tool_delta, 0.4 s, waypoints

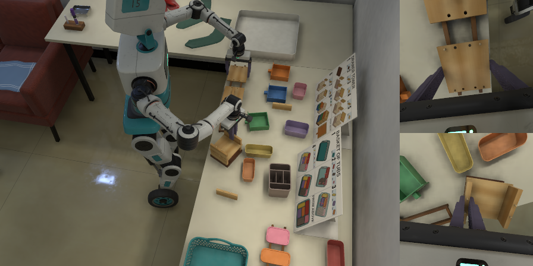R 58 1568 1087, 0 100 0, -65 0 -76, 10. L 114 1645 1588, 0 100 0, -97 0 22, 113. Base. Camera 2470, -6 81 58, 100 7 0

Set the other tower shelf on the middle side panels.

R500500504501500501490 L500500499500500500485 B500500499
